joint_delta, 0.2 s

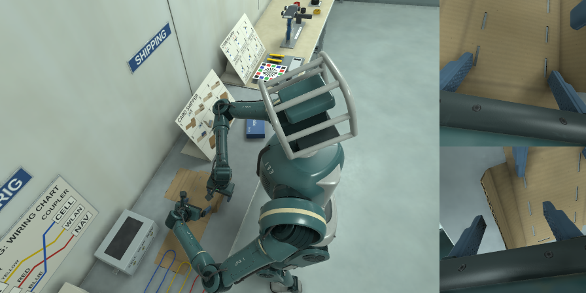R joints 74 20 -102 117 58 -87 24, 343 -33 73, 20 -5 -98, 96 -21 20, 84. L joints 47 24 -68 75 -83 62 107, 448 -6 17, -18 -69 -70, -97 25 0, 110. Torso joints 434. Base. Camera 107 542 1168, 20 -60 -77, -98 -16 -12

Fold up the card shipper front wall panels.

R493500484470466517484500 L495499493495491497497500 B500500500
